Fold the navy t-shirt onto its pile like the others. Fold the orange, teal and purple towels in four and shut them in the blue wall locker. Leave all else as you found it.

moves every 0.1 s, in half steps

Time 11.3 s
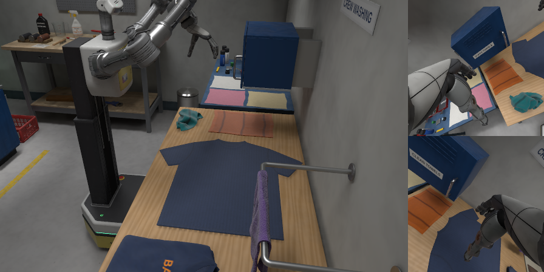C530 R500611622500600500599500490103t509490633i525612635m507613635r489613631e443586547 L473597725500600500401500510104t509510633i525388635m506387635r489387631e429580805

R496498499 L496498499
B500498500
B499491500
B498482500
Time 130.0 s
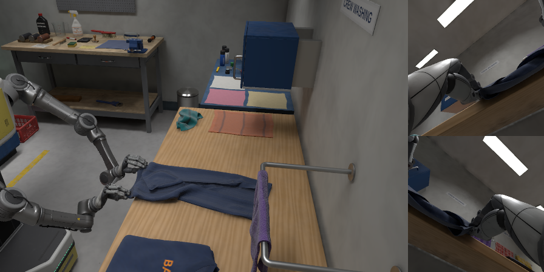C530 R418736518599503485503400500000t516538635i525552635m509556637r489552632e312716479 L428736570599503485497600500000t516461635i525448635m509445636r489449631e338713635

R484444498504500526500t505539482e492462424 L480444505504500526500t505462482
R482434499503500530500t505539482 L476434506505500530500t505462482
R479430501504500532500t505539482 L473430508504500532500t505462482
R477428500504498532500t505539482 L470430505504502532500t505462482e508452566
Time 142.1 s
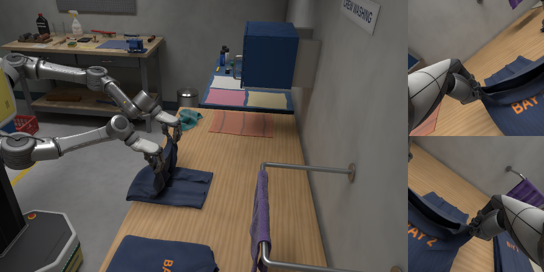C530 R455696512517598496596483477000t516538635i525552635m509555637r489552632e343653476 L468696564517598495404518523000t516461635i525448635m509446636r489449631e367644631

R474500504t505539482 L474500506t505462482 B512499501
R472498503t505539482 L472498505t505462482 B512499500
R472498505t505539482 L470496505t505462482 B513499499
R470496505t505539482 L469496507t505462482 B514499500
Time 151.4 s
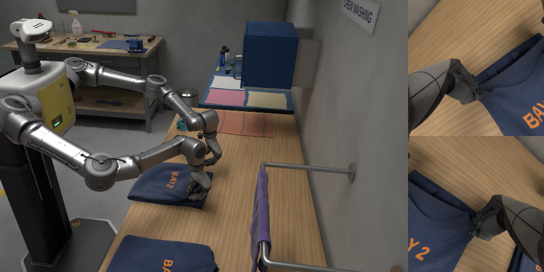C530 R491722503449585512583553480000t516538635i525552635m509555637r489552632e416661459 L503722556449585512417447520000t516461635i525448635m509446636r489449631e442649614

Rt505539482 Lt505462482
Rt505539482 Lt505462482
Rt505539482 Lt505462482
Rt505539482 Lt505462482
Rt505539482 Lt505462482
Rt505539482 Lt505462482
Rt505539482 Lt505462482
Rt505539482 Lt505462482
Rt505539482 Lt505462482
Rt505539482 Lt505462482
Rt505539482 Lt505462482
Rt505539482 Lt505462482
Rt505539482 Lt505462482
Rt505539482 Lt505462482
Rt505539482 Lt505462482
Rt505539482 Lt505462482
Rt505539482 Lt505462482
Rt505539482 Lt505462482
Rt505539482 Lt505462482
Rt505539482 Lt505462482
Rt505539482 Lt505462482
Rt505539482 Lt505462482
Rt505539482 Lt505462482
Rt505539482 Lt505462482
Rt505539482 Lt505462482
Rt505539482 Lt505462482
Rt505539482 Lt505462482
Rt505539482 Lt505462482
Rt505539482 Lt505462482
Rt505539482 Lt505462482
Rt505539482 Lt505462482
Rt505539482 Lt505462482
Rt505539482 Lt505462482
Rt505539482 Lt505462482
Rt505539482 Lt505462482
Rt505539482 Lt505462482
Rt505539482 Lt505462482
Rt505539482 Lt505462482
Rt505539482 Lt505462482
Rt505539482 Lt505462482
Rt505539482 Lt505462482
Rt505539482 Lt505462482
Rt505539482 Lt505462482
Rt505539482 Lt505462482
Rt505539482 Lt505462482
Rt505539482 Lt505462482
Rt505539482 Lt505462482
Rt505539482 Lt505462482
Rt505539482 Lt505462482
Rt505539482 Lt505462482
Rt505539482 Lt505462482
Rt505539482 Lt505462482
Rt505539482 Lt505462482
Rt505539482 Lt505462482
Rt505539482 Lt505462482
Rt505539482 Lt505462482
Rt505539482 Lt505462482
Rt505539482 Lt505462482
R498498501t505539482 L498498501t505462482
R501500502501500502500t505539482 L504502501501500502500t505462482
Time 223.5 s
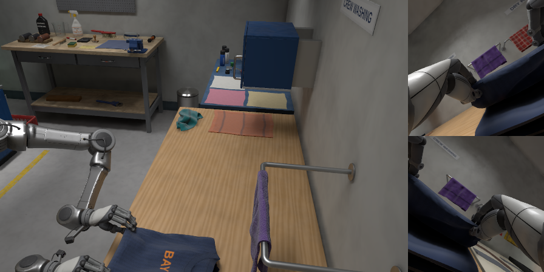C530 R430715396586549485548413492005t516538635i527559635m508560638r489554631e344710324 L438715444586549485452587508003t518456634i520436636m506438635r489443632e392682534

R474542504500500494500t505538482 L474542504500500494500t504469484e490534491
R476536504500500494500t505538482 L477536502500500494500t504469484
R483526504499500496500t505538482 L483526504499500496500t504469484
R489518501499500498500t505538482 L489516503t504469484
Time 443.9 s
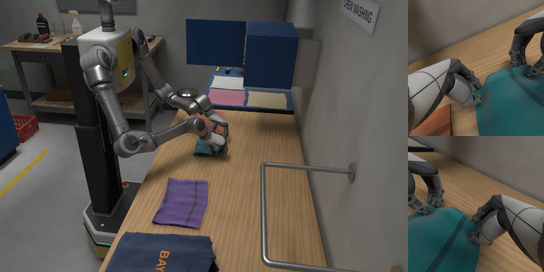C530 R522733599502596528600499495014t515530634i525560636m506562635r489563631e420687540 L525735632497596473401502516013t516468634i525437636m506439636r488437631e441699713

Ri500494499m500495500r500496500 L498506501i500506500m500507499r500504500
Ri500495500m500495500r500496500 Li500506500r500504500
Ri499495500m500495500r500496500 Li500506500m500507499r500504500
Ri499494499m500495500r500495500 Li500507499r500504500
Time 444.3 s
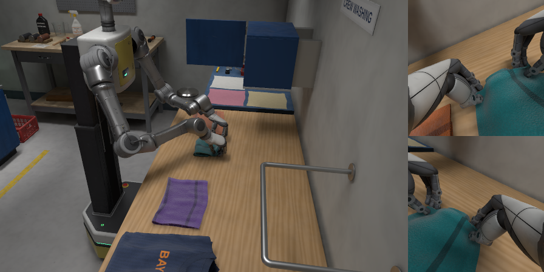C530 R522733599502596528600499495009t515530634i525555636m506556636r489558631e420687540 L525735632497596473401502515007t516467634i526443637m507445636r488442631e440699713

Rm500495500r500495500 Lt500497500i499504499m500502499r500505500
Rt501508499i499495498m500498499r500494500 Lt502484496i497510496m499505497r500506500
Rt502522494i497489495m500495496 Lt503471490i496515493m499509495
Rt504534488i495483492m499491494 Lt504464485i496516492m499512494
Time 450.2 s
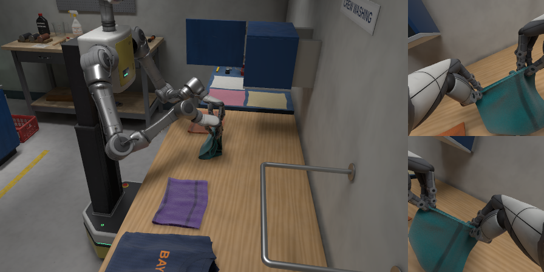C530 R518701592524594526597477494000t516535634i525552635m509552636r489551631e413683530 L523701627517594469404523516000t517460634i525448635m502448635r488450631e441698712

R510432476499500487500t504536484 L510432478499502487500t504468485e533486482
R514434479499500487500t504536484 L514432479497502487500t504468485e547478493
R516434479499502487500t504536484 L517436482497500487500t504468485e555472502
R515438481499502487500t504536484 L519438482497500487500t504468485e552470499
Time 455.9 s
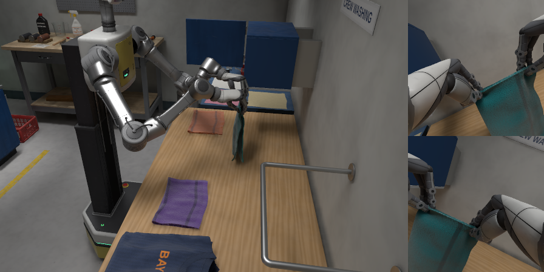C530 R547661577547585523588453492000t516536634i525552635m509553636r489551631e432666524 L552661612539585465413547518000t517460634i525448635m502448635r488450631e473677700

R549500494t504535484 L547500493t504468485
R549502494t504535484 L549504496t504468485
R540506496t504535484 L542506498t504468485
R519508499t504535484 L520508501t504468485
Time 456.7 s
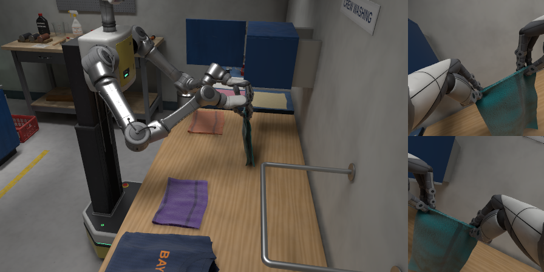C530 R551668576549584523587452492000t516536634i525552635m509553636r489551631e433668527 L557668611540585464414548517000t517460634i525448635m502448635r488450631e472677699

R450534510500500498500t504535484 L452534511t504468485
R452532509501500496500t504535484 L452532509499500498500t504468485
R455530507t504535484 L454530509499500498500t504468485
R455528507499500498500t504535484 L454530509t504468485
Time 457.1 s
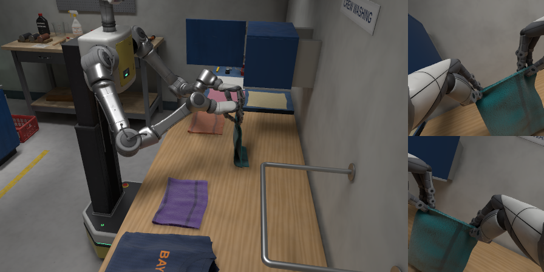C530 R542675578550583523586450491000t516536634i525552635m509553636r489551631e423676528 L547675613542583464415550517000t517460634i525448635m502448635r488450631e464685703

R454526509499500498500t504535484e459522500 L454528509500502498500t504468485
R454526509499500496500t504535484 L454526509499502496500t504468485
R454526509t504535484 L454528509499500496500t504468485
R452528509500498498500t504535484 L454528509t504468485e464524514
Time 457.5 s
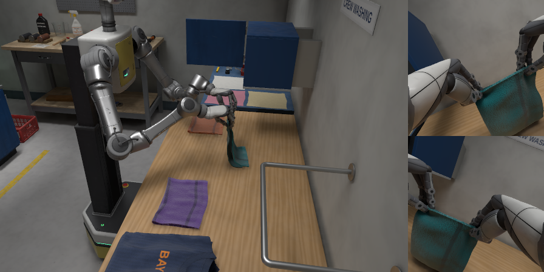C530 R532681579553582522585448492000t516536634i525552635m509553636r489551631e413682529 L537681614544582463416552517000t517460634i525448635m502448636r488450631e455692705

R454528509500498498500t504535484 L454526509499500498500t504468485e465520516
R454528509499500496500t504535484 L455528507499500496500t504468485
R456530510t504535484 L454530509t504468485
R456530510499500496500t504535484 L456530510499500498500t504468485
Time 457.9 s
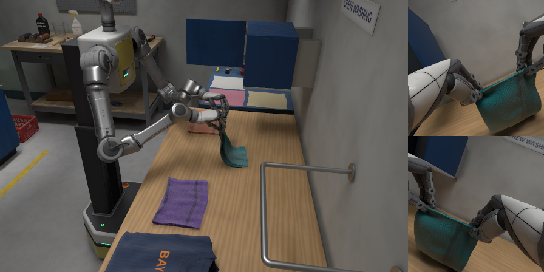C530 R523687581555581522584446492000t516536634i525552635m509553636r489551631e402687531 L528688616546581463418554517000t517460634i525448635m502448636r488450631e446697708

R457530508t504535484 L457532508499500496500t504468485
R457532508501498496500t504535484 L459532508t504468485
R459532508499498496500t504535484 L459534508499500496500t504468485e459516516
R459534508499500496500t504535484 L459534508t504468485
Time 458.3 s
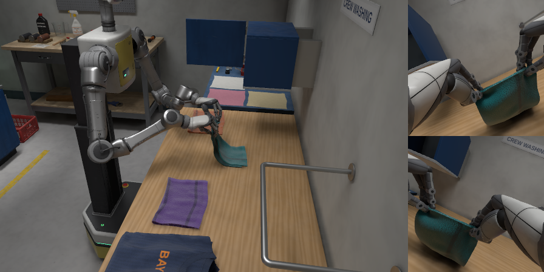C530 R514694582557579522582443492000t516536634i525552635m509553636r489551631e390692535 L519695617548579463419557516000t517460634i525448635m502448636r488450631e436701711

R459534508499500496500t504535484 L459534508499500496500t504468485
R459534508499500496500t504535484 L459534508499502496500t504468485
R459534508501500496500t504535484 L459536508499502496500t504468485
R459536506501500496500t504535484 L461536509499500496500t504468485
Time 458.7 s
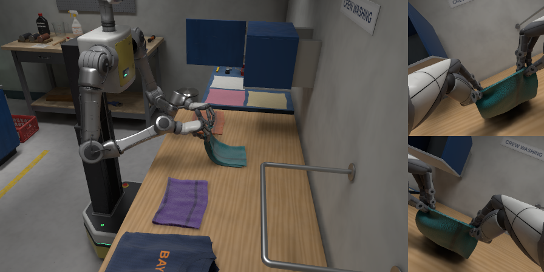C530 R506702584559577522580441492000t516536634i525552635m509553636r489551631e378696542 L511703618550578462421559516000t517460634i525448635m502448636r488450631e425704714

R461536507499500496500t504535484e448508526 L461536507499500496500t504468485
R461536507499498496500t504535484e448508528 L459536506499500496500t504468485e455506514
R459534508499498496500t504535484e447510538 L459536508499500496500t504468485
R459536508499500496500t504535484e446510544 L459536508499500496500t504468485
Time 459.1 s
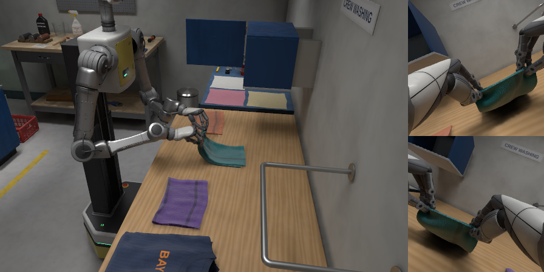C530 R497710585562576522578438493000t516536634i525552635m509553636r489551631e366699549 L502711620553576462423562516000t517460634i525448635m502448636r488450631e414706717

R459534508499500496500t504535484 L461534509499500496500t504468485
R459536506501500496500t504535484 L461536509499500496500t504468485
R461536507501500496500t504535484 L461538507499500496500t504468485
R463538507499500496500t504535484 L463538507t504468485
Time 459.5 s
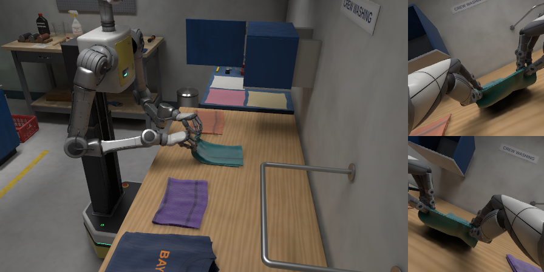C530 R489718586564574522576436493000t516536634i525552635m509553636r489551631e354700560 L494719621556574462425564515000t517460634i525448635m502448636r488450631e404707718

R466540506499500496500t504535484 L467538508499500498500t504468485
R468540504499500496500t504535484 L469542507499502496500t504468485
R470542505t504535484 L470544505t504468485
R476542506500500498500t504535484 L476542504499500498500t504468485e496498516
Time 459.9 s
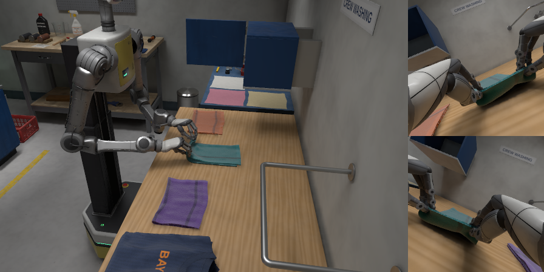C530 R483727587566572521575434493000t516536634i525552635m509553636r489551631e346700572 L488728622557572461427566515000t517460634i525448635m502448636r488450631e398706721

R481536503500500498500t504535484 L481536503t504468485e503498513
R485526502t504535484 L487526503t504468485
R491516502t504535484 L491516502t504468485
R496508501t504535484 L495510503t504468485
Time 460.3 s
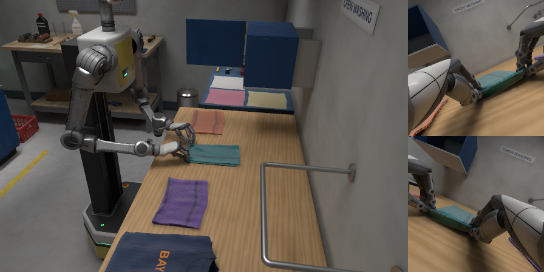C530 R480732587566572521574433493000t516536634i525552635m509553636r489551631e344700579 L485733622558572461427567515000t517460634i525448635m502448636r488450631e399706723

Rt504535484 Lt504468485
Rt504535484 Lt504468485
Rt504535484 Lt504468485
Rt504535485 Lt504469485
Rt503526489i497490495m498495495r500505501 Lt502477490i497511495m503506496r500494501
R498498500t500507497i500507500m498509499r500512501 L500498502t499497498i500491501m504491499r500486502
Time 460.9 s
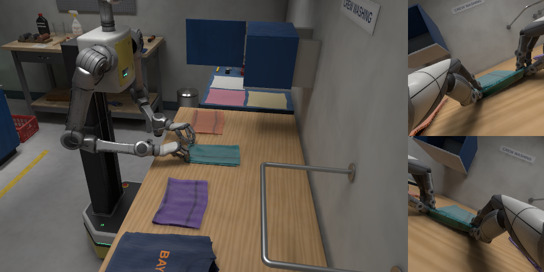C530 R480732587566572521574433493001t516537634i525554636m509555636r489554632e344700579 L485733622557572461427567515000t517460634i525447635m504447636r488446631e399706723

R498496500t498491500i501520500m499519499r500524502 L500496502t498512501i501481501m503480500r499478501
R498496501t498487501i501521500m499520501r500516500 L498494500t497516501i500479501m502483500r500485500
R496496501t497485501i498519499m498516500r500508499 L496494499t497516501i499482499m501484499r501492499
R496494501t499494501i499507500m499506500r500505498 L496494501t499507500i499492499m501493500r501494499
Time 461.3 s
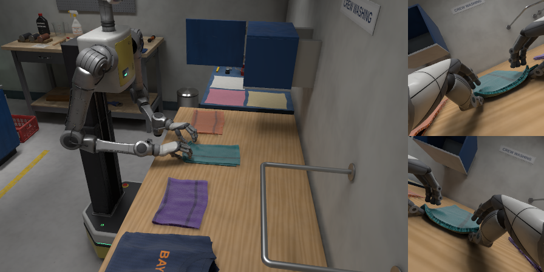C530 R480732587566572521574434493035t514525634i525577635m506576636r488572632e344700579 L485732622557572461427567515033t515474634i525424635m506426635r489428631e398706723

R496494501t500499500i499501500r500504499 L496496501i500498499
L496496501i500501500
R496496501m500499500 Lt500499500
Ri500499500 L498496501
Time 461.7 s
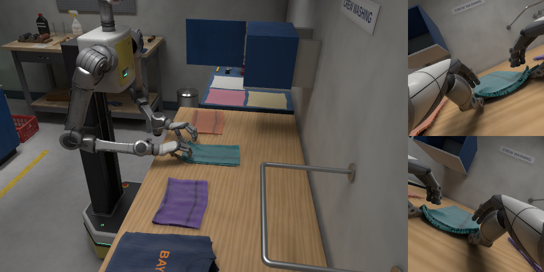C530 R479731587566572521574434493034t514526634i525576635m506576636r488576631e343700578 L485732622557572461427567515034t514475634i525424635m507424636r489424631e397706723

R496496501 L496496501
hold
R498498501
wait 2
R491494502t500497500i500503500m500503500r500503500 L491494504t499504500i500496500m500497500r500496500
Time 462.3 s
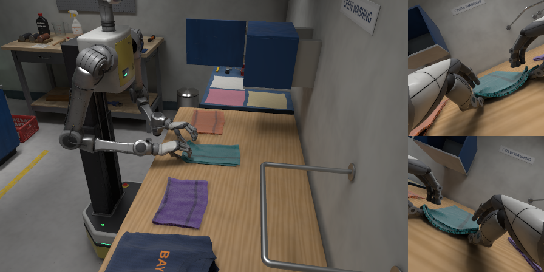C530 R479731587566572521574434493034t514525634i525576635m506576636r488576631e343700578 L484731622557572461427567515034t515474634i525424635m507424636r489424631e397706723

R483486502500500502500t499494500i500507500m500507500r500507500 L482486506500500502500t499507500i500493500m500493500r500493500
R475474502501500504500t498491500i500510500m500510500r500510500 L475474508501500504500t498510500i500490500m500490500r500490500
R475464500502500509500t498490500i500510500m500510500r500510500 L477464511502500509500t498510500i500491500m500490500r500490500
R493452496502500517500 L496452509502500515500i500494500
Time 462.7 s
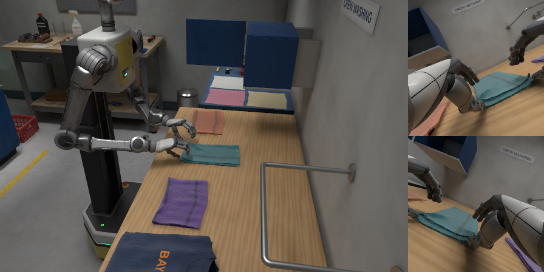C530 R475726588564574522577436492052t513517634i525585635m506586636r488586631e339697573 L480727624555574461424564515053t513484634i525415635m507414636r489414631e391705723

R515444491502500525500 L517444506504498524500r500497500e509504482
R532442487503500530500 L535442501507498529500t500501500
R543444486503500530500 L544446499507500531500
R547452485503498530500e616466374 L548452498507500531500e603500485
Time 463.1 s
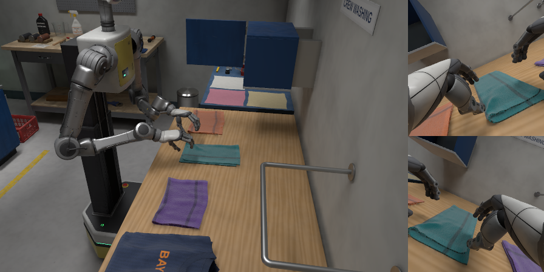C530 R480715585548585524588453491059t512513634i525588635m506589636r488589631e354692542 L486715625539585464413547517060t512487634i525412635m507411636r489411631e399707719

R547460485501498529500e617462397 L548460498507500529500e620494489
R547468485501500527500e610464422 L548468498506500524500e607490484
R545474486500500523500 L547474495505500522500e584488476
R535480490500500516500 L536482497504500517500e566488482
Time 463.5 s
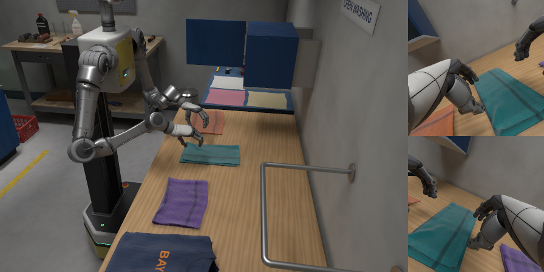C530 R490709582530592525595471491059t512513634i525588635m506589636r488589631e377685525 L496709624522592468406529519060t512487634i525412635m507411636r489411631e421705716

R522488495500500510500 L523490500501500511500e549488496
R508494500 L510494502e528494503
L501496502500500500500e510498500
hold
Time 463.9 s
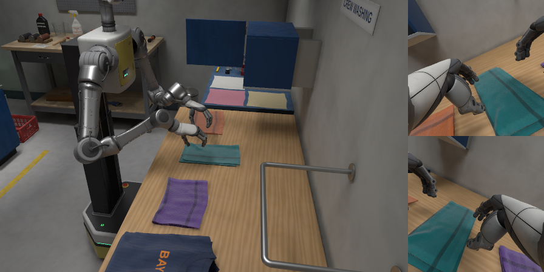C530 R493708581526593525597476491059t512513634i525588635m506589636r488589631e383683522 L499708623517593468405524519060t512487634i525412635m507411636r489411631e428703715

R500498502500500500500
R500498500
hold
R500498502r500501500 Lt500501500i500498500m499499500r500498500
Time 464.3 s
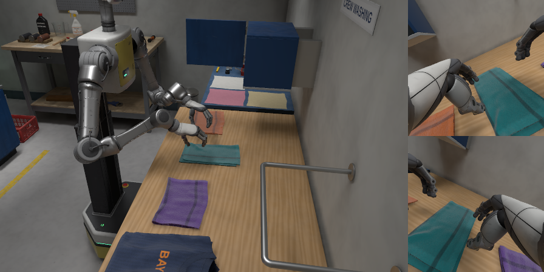C530 R493708580525593525597476491059t512513634i525588635m506589636r488589631e383683522 L499708623517593468405524519060t512487634i525412635m507411636r489411631e428703715

R509502506500500502500t499496500i500504500m500504500r500504500 L506502500501500502500t499505500i500494500m499495500r500495500
R522508510499500504500t499493500i500508500m500508500r500508500 L520508495503500505500t499507500i500493500m500493500r500493500
R540520512498498510500i500507500m500507500 L538518489504500507500
R556528514495498513500 L549528484506502510500i500497500e563478489
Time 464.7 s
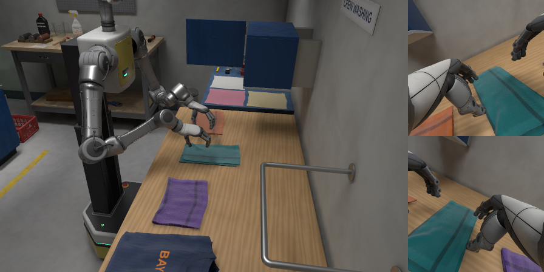C530 R498710582522594525598480492071t511507634i525595635m507595636r488596631e389683523 L503710622514594470404520520072t511493634i525405635m507405636r489404631e432702712

R558536517495498513500 L552536482507502512500i500499500e577470497
R551540517497498514500 L547542485509502513500e565474489
R540544514496498516500 L536544486509502513500e542482480
R528546511494498515500 L526546488507502512500e528486478
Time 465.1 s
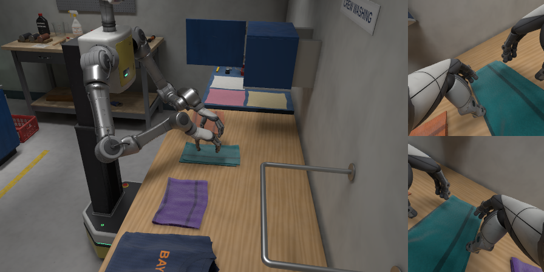C530 R509720585511597522599491494073t511506634i525596635m507596636r488597631e404683527 L514720618504597477403510523074t511494634i525404635m507404636r489404631e445697710

R518550509495498511500 L516550492506500510500e524488487
R513550507496500507500 L510552494504500507500e531484501
R507542506497500505500 L504542499503500505500e524486504
R503528505 L502526500501500502500e511494499
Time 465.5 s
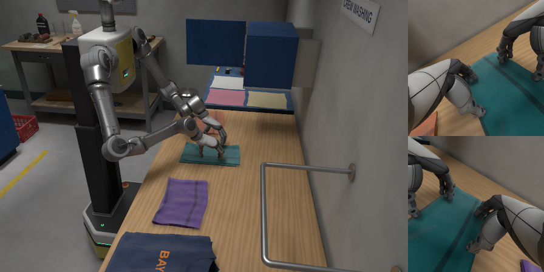C530 R512730586503598519600498495073t511506634i525596635m507596636r488597631e409685531 L516731616498598481403502523074t511494634i525404635m507404636r489404631e450694709

R500518502 L500518502
R496514501 L498514501500500500500
R498514501 L498514501
R500512502 L498512501
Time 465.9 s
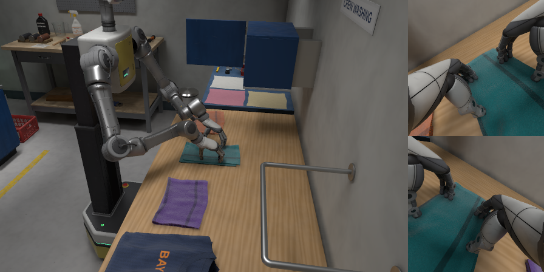C530 R512734586503598519600498495073t511506634i525596635m507596635r488597631e409686532 L516734616497598481403502523074t511494634i525404635m507404635r489403631e449695709

L498508501
R498506501
hold
Lm499500500
Rt500501500i500498500m500498500r500498500 Lt500499500i500502500m499502500r500502501
R498504501t501504500i500495500m500495500r500494500 Lt501496500i500506500m500505500r500506500
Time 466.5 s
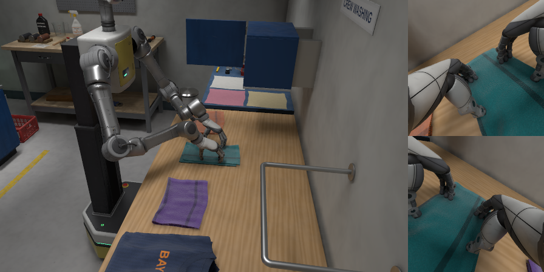C530 R512734586504598519600497495073t511506634i525595635m507596635r488596631e409686532 L516734616498598481403502523074t511494634i525405635m507404635r489404631e449695709

hold
Ri500495500m500495500r500495500 Lt501495500i500505500m500505500r500505500
Rt501504500i500495500m500495500r500495500 Li500505500m500505500r500505500
Rt501505500i500495500m500495500r500495500 Lt501495500i500505500m500505500r500505500
